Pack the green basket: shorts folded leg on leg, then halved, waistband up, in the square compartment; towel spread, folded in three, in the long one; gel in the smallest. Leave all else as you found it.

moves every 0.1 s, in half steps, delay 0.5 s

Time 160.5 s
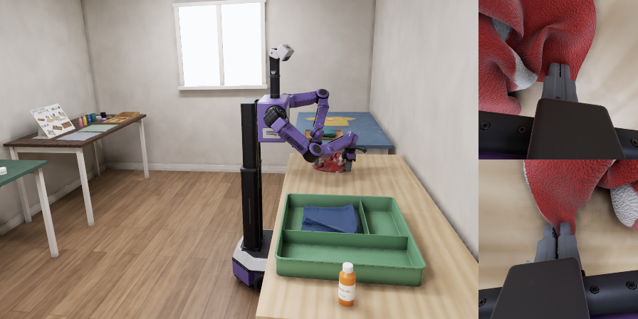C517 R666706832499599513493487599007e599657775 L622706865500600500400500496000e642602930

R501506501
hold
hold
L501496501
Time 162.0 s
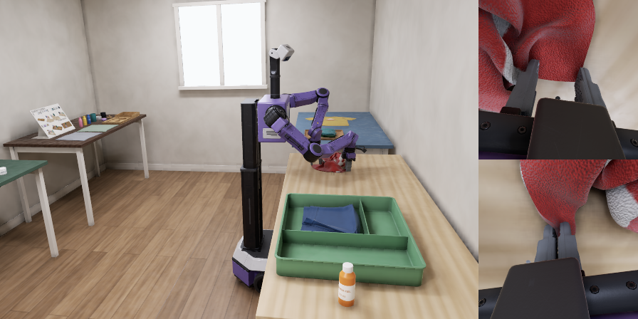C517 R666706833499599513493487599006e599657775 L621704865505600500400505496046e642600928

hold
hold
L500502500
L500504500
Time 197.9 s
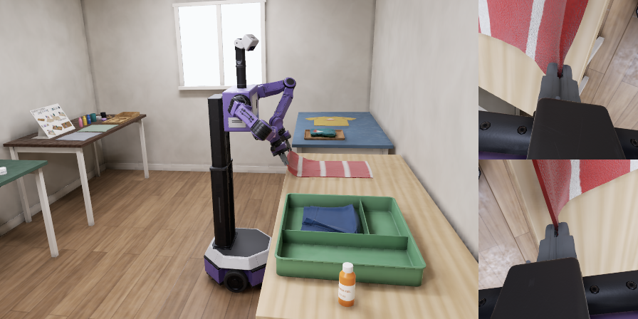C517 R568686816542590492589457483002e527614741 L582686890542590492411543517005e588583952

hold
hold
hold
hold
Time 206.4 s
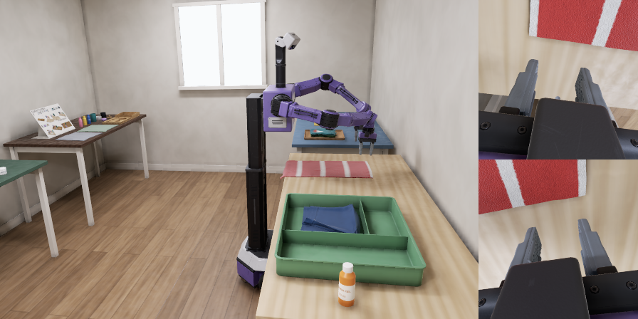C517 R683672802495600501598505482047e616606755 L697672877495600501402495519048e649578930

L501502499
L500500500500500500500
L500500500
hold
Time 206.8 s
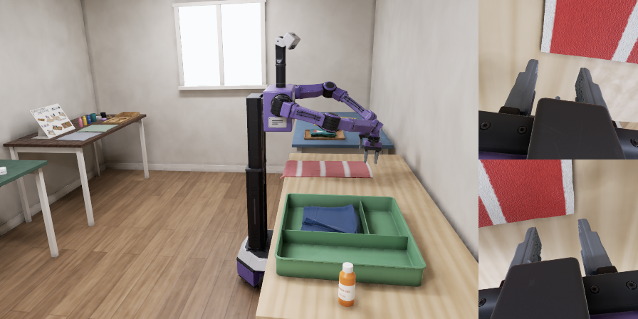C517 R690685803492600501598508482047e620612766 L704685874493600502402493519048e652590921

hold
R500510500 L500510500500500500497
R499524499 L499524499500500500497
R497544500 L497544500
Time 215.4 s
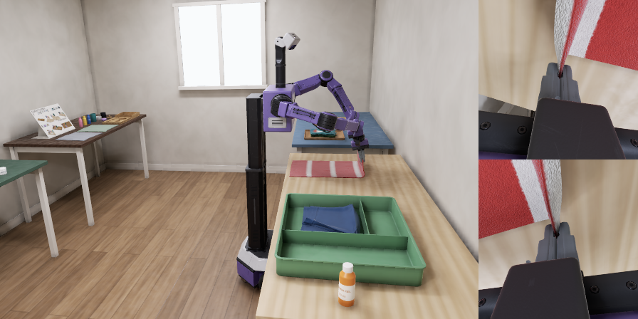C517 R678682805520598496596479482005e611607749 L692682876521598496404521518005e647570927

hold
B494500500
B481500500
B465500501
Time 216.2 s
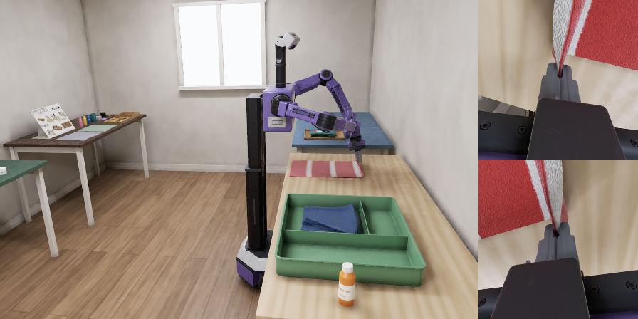C517 R674683806519598496596480482005e610606748 L688683876520598496404520518005e646569928

B464500501
B482500500
hold
hold
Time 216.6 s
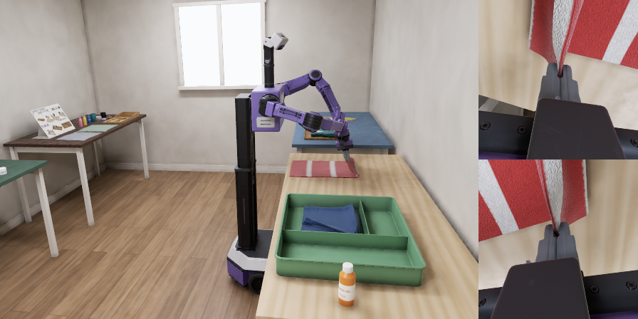C517 R658683809520598496596480482005e593606751 L672683880520598496404521518005e629569932

hold
hold
hold
hold
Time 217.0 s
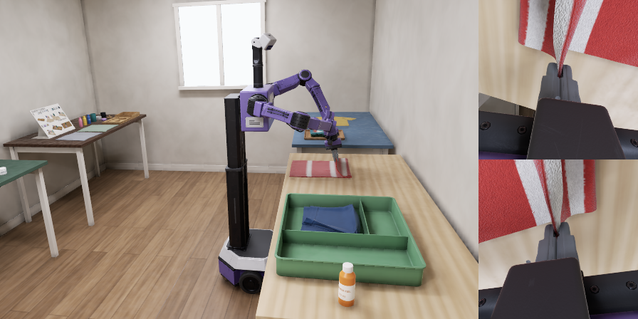C517 R642682813520598496596479482005e579606754 L656682884521598496404521517005e614569935

L500500500
hold
hold
hold
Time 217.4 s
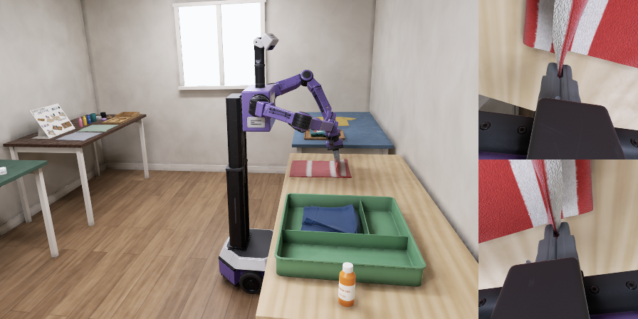C517 R644683812520598496596480482005e579606754 L657683883520598497404521518005e614569935

hold
R494506500499500493500 L494506500499500493500
R490514498498500486500 L492514500499502487500
R482524498497500479500 L482524501497502479500
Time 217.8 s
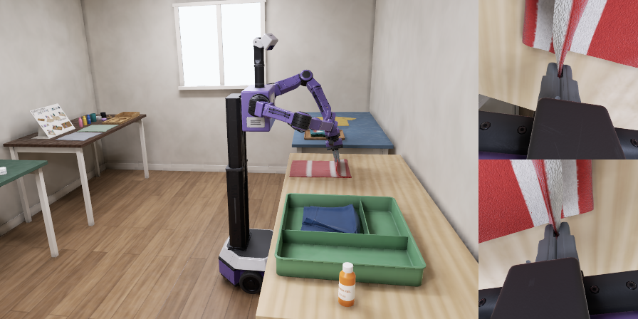C517 R643683813520598496596480482005e579606754 L657683883520598496404521518005e614569935

R475530499497500473500 L476528500495502474500
R467534500496500469500 L466534501494500470500
R463538501493500466500 L463538501493500469500
R463540501492500464500e472536485 L463542498493500466500
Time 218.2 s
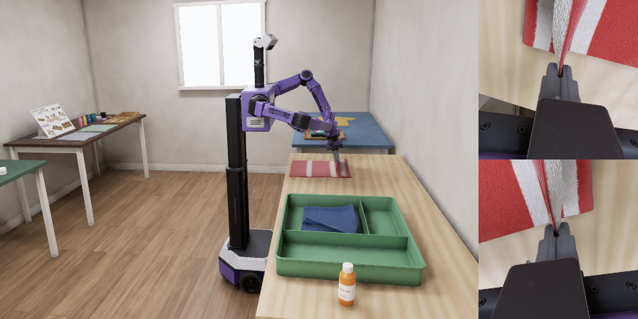C517 R643683813521598496596478482005e579606754 L657683883522598496404522518005e614569935

R464542503493500463500 L465540497492500464500
R466542501494500464500 L466540496492500464500
R465542500494500467500 L468538497493500466500
R467538500496500472500 L470538497493500469500
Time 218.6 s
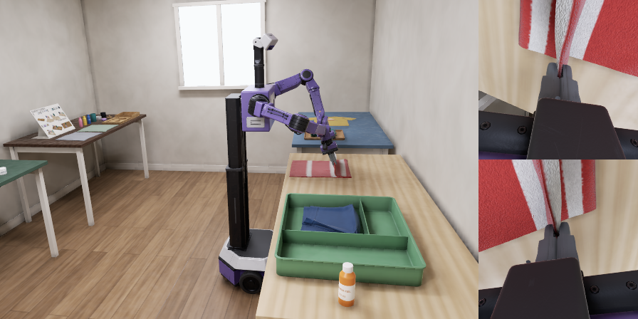C517 R639688812536593493592464483004e575608751 L652689883535593494408536518005e614568931

R470536500495500474500 L473534497494500473500
R477530499497500479500 L477530499495500477500
R483522502498500483500 L482522501496500484500
R490514501 L489516502498500489500
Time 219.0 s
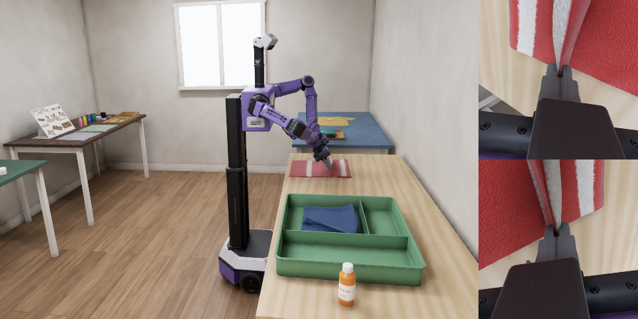C517 R633695812554584490582445484004e571614749 L646696883553585490417553516005e616579937

R496506501499500496511 L494508503499500496512
R501500499499500499500 L501500501
R506494500500500500520 L507494499500500500515
R510488499 L511488498501500501500
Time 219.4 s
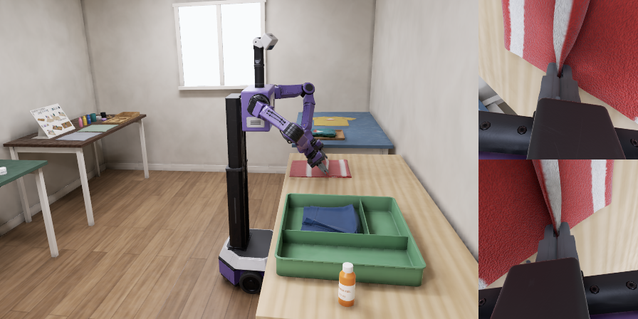C517 R628701812564576488575435486004e568620749 L642701883564576488425565514005e617591938

R510490499501500504500 L510490499501500504500
R507492499502500511500 L507492499502500511500
R497494500503500519500e503486494 L496494501503500519500
R484498504505500526500 L483500502505500526500
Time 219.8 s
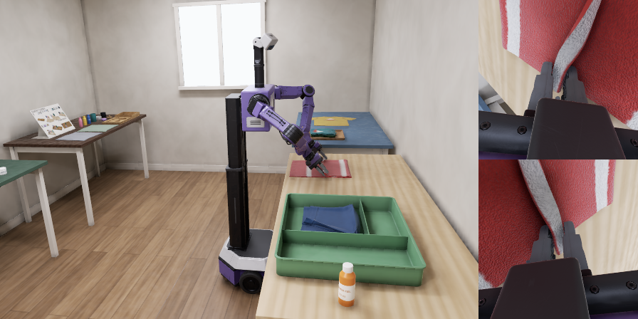C517 R628702813567573487572432486027e567622749 L641702883567573487428568513028e617595939

R474500505506500530500 L474500505506500530500
R470502506507500534500 L470502506507500534500
R469502504506500536500 L470502506506500536500
R472502504506500536500 L472502504506500536500
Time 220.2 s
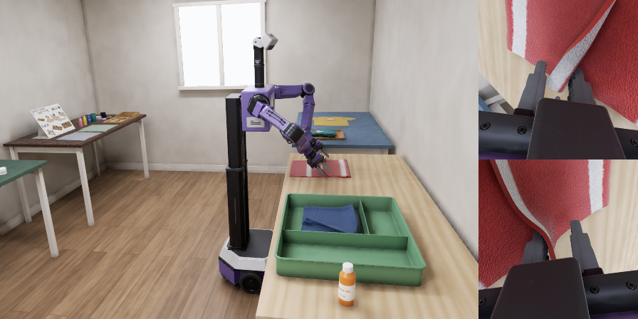C517 R629701812566574488573433486030e568621749 L643701883566575488427567514030e617592939

R474502505504500531500e504488499 L473502503504500531500
R481500503503500521500 L481500503503500521500
hold
hold
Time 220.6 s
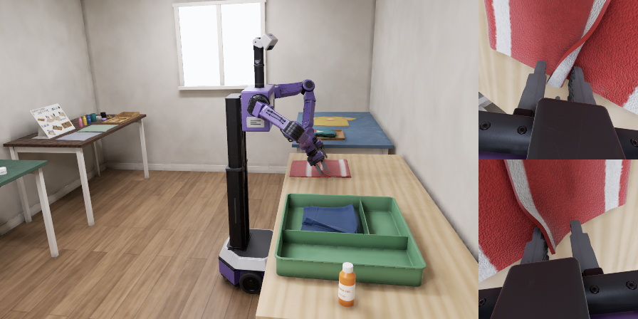C517 R625701813551586491584448484030e569618748 L638701884551586491416551516030e617586937

hold
hold
R496496501503500506516 L494494500503500506516
R490488501502500511500 L486488499502500511500
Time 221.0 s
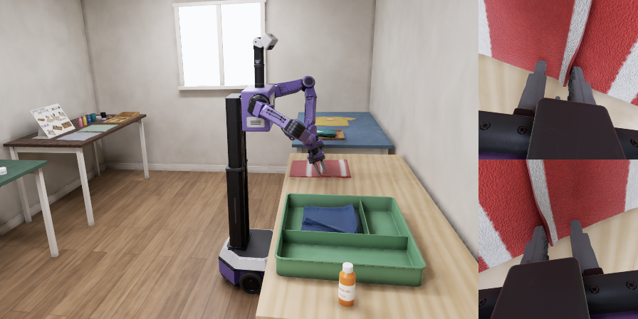C517 R621701814536593493591463483030e570615748 L635701884536593493409537517030e617580934

R477476502503498519500 L473476500505500517500
R463468504503498521500 L459468503505500520500
R449462506505500523500 L447460505505500523500
R435462509505500523500e491480484 L436460507503500524500e483446494
R425466510503500524500e488484484 L425464510503500524500e483454496
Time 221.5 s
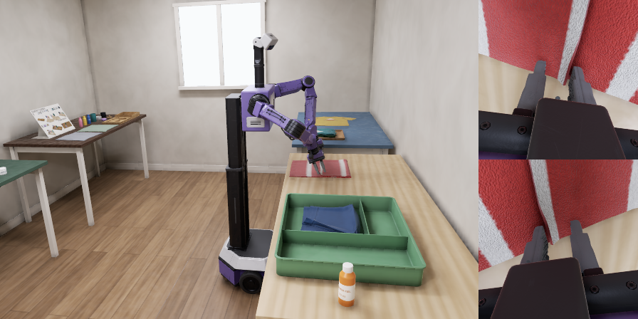C517 R620701814535593493592465482041e570615748 L634701885535594493408535517044e617579934

R416472512503500524500e486490485 L417472511506500524500e486464499
R412480513505500526500e488492487 L410482512506500524500e490474498
R409488513503500524500e489494488 L409490513506500524500
R409496513505500523500e489498491 L408496512505500523500
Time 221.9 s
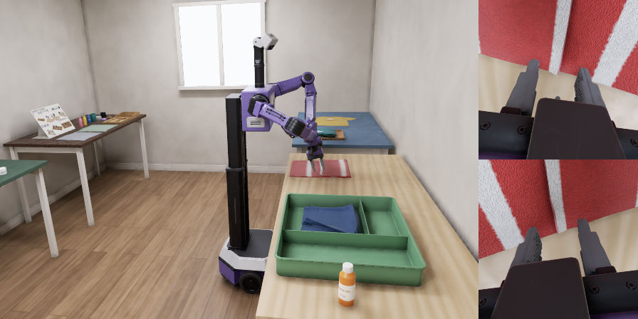C517 R615696815524597496595475482046e570611746 L628696885525597496405525518046e616571931

R409504513503500521500e489506494 L410502512502500520500
R416508512504500516500 L415508511502500514500
R423512511502500511500 L423512511501500510500
R436514510 L435514509
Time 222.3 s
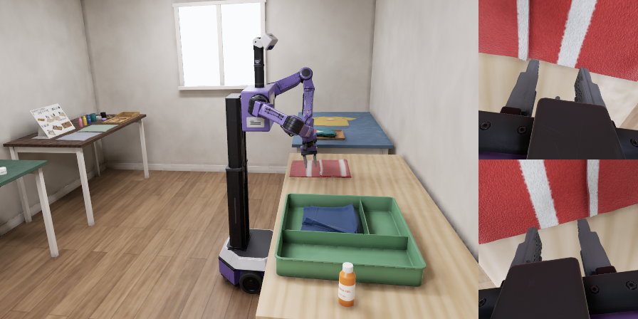C517 R602691817511599498598489482046e567609744 L615691887511599498402511519046e613564931

R447516508 L447516505
R463516504 L462514503500500503500
R474512502 L474512502
hold
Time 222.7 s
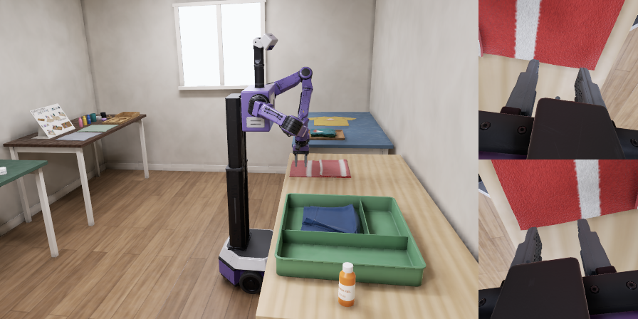C517 R587691819499600501598501482046e565610742 L600691889499600500402499519046e613564930

R494504500 L494504500
hold
hold
hold
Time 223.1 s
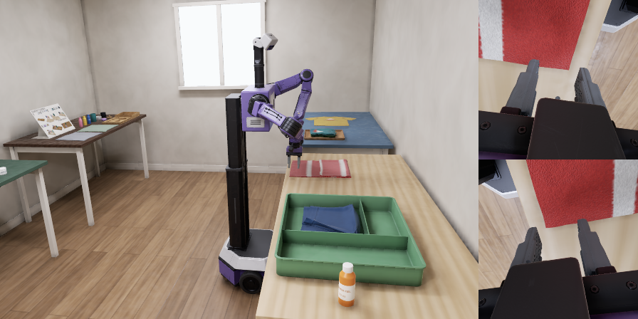C517 R577694820497600501598503482046e564611742 L591693890497600501402497519046e615568929

R500506500499500499500 L499506501500500497500
R499514501499500496500 L500514503500500494500
R500524503499500493500e497520506 L501526504499500493500
R501532504499500490500e497526508 L504534507499500490500
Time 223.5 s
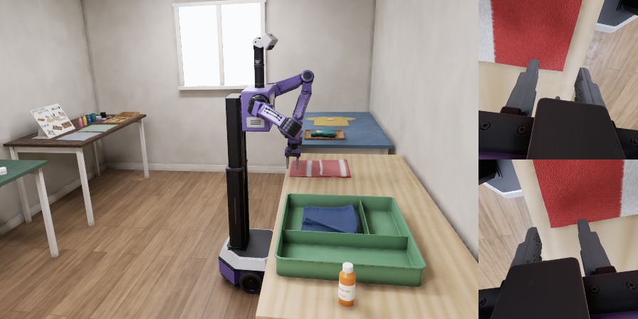C517 R576694820497600501598503482046e564612742 L589694890496600501402496519046e615569929

R503538503498500489500e498528510 L504540507498500489500
R503540503498500489500e501526513 L504540507498500489500
R500534503496500490500e501522510 L503534506498500489500
R500526503498502491500 L503526506
R500516500 L500516503499500496500
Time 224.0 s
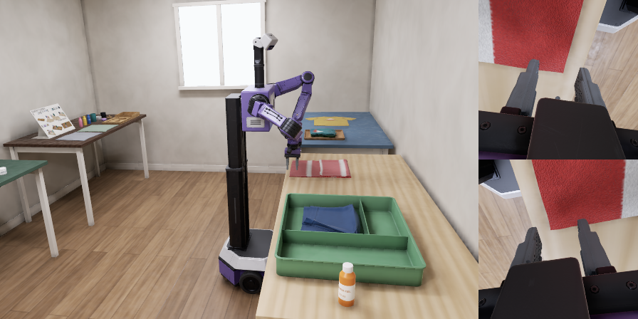C517 R576696820499600501598502482046e564613742 L589696890499600501402499519046e616572929

R500508500 L501508501
R500502500
hold
hold
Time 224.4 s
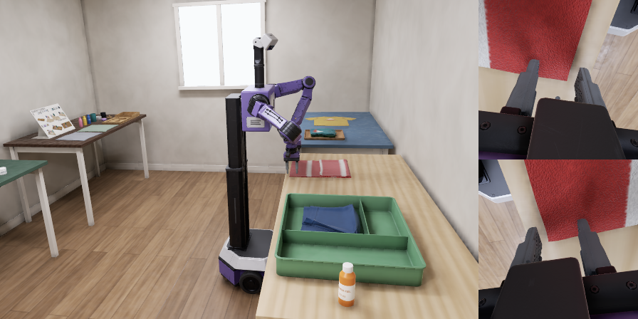C517 R576703821505600499598495482046e564617744 L590703892505600500402505519046e618580931

R500500500 L500500500
R500502500 L500502500
R500504500 L500504500
R500506500
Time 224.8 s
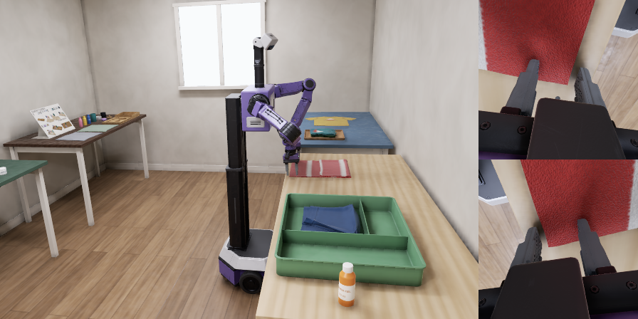C517 R576705821507600498598493481046e563619744 L590705892507600499402507519046e618583932

R500506500
R500506500 L500502500
R500504500 L500504500
R500506500 L500506500
R500506500 L500506500
R500506500 L500506500
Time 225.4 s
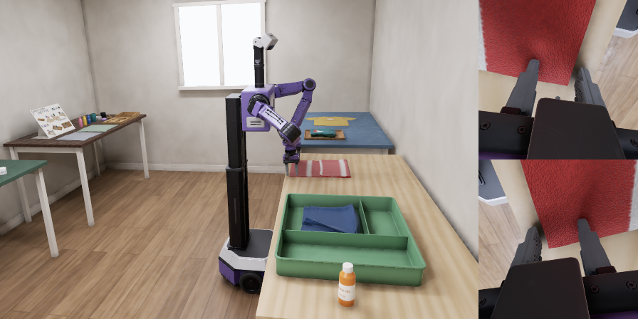C517 R576705821507600498598493481046e564619745 L590705892507600499402507519046e618583932

R501506499500500500494 L501506499500500497494
R504506499500500497500 L504508499
R507504499499500496490 L507506499499500496494
R510504499499500496500 L509506498499500496500
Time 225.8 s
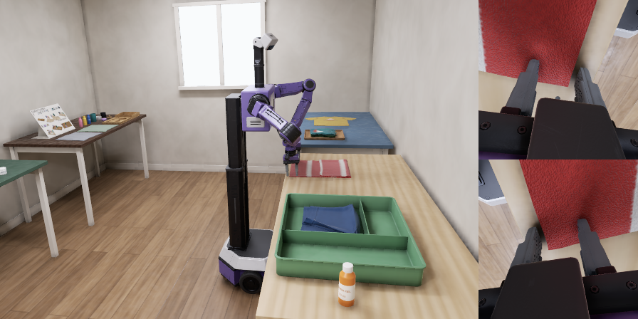C517 R576706821507600498598493481046e564619745 L590706892507600499402507519046e618584932

R511504498499500496493 L511504498500500494494
R513504496499500496500 L514504498500500494500
R511504498500500494495 L514504498500500494494
R514504498499500493500 L517504498499498493500
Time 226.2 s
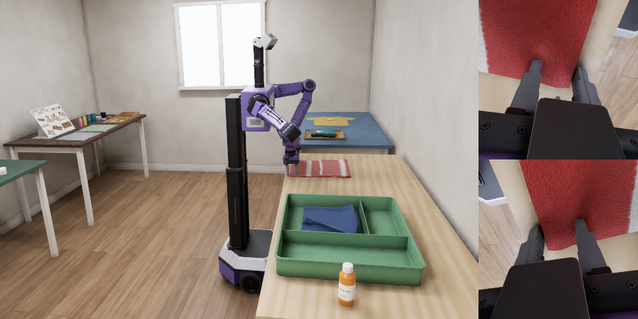C517 R576706821508600499598492481035e564619745 L590706892508600499402508519035e618585931

R511504498499500493494 L514504498497498494495
R514504498 L514504498497498494500
R511504498499500496494 L511502498499500496494
R514504498499502496500 L513504499500500494500
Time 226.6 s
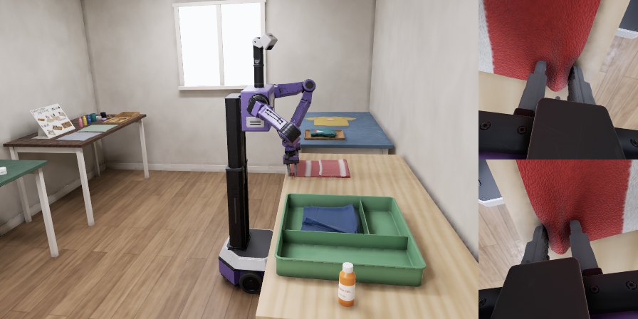C517 R577706821510599498598490482024e564619745 L591706892510599499402510519023e618585932

R511502498499502496494 L511504498500500494494
R514504498499500496494 L513504499500500497494
R511504498 L513504499
L510504499500500500500
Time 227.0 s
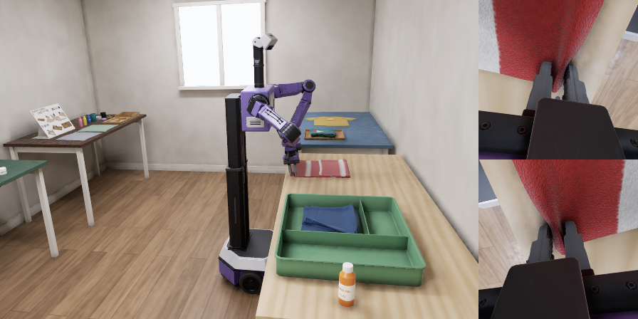C517 R578706821513599497597487482012e564619745 L592706892513599498403513518013e618586933

R507504499 L507504499
L504504499500500500490
hold
hold
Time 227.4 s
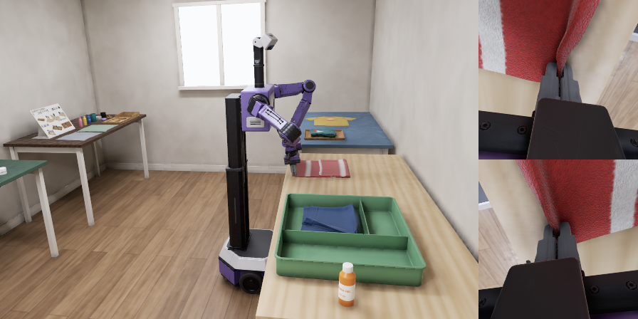C517 R580706821515599497597485482006e564619745 L594706891515599497403515518006e618586933

hold
hold
R507496499500502503500 L507496499
R510486499503502506500 L510486499500498503500
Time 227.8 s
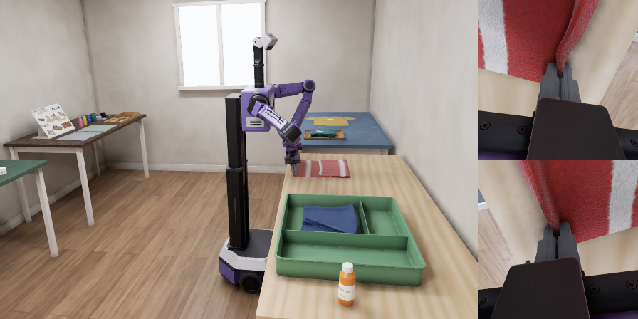C517 R581706820515599497597484482006e564619745 L594706891515599497403515519005e618586933

R517470498502502509500 L516470496501498507500
R519456497504500510490 L520458495501500510500
R524446497502500511500 L526448495502500511500
R530442494502500511500e505464490 L530442494502500511500
R537440493502500511500e506464492 L536440494502500511500
R541440492502500511500e505466493 L541438495502500514500
R546440491501500513500 L547440492502500514500
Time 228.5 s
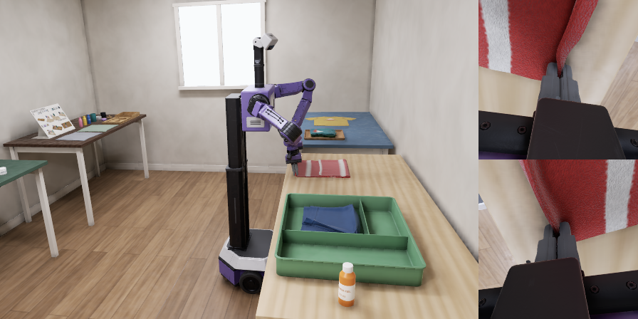C517 R582704820513599498597487481006e565618745 L596704891514599498403514518005e618583933

R551440491501500513500 L553440489502500511500e468432494
R554442491501500513500 L554444488502500511500e475458517
R554446491502500511500 L554448491502500511500e483482540
R553452492504500513500 L553454492502500514500
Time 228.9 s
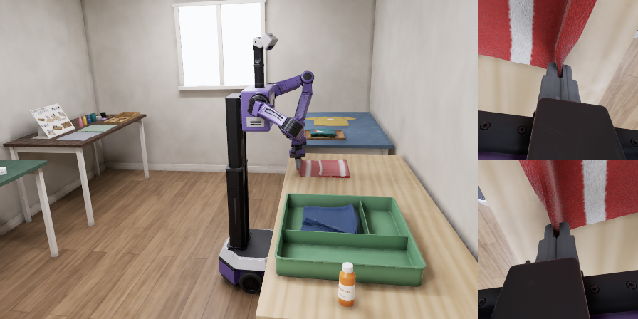C517 R587695819507600499598493481004e566611743 L600695890508600499402508518005e615569931

R553460492502500511500 L550460492502500514500
R549470491502500511500 L546470491
R541480492 L539478492502500509500
R527488494501500504500 L524488494
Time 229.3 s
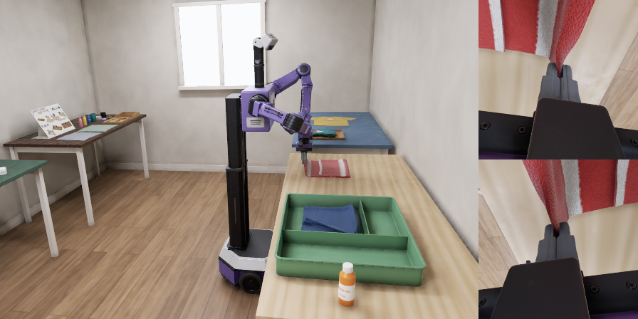C517 R595685818500600500598500481004e567605743 L609685888501600500402501518005e609557929

L511494498500500503500
hold
hold
hold
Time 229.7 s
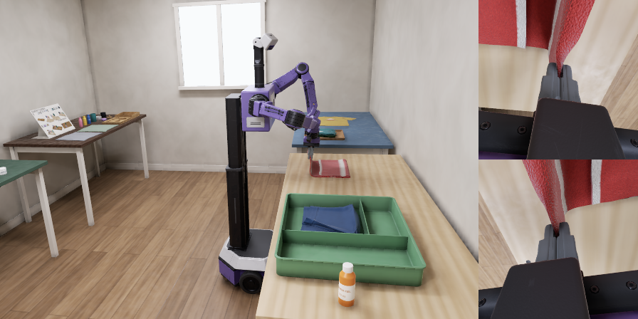C517 R604678816493600501598507481004e570601744 L618678887494600501402494518005e608557936

hold
B502500500
B512500500
B528500500
